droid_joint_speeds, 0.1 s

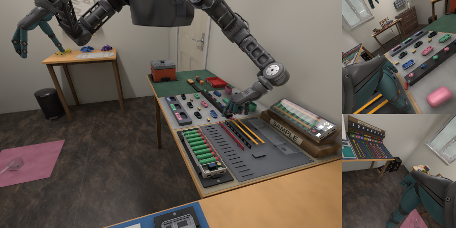R joints 49 18 -50 111 22 -104 54, 529 -36 313, 0 0 -100, 100 0 0, 96, tips 15 -12 123, 21 106 124, 4 106 125, -13 107 122. L joints -61 7 56 105 90 -83 -99, -1 492 37, -9 -10 -99, -77 63 0, 65, tips 15 7 124, 15 -101 125, 7 -43 75, -10 -40 66. Torso joints 456. Base. Camera 659 715 431, -61 -58 -53, -69 73 0

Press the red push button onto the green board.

[0.00, 0.00, 0.00, 0.00, 0.00, 0.00, 0.00, 0.00, 0.000, 0.000, 0.000, 0.000, 0.000, 0.000, 0.000, 0.000, 0.000, 0.000, 0.000, 0.000, 0.00, 0.00, 0.00, 0.00, 0.00, 0.00, 0.00, 0.52, 0.001, -0.021, -0.033, 0.000, 0.040, -0.026, 0.000, 0.000, 0.000, 0.000, 0.000, 0.000, 0.000, 0.000, 0.000, 0.00]
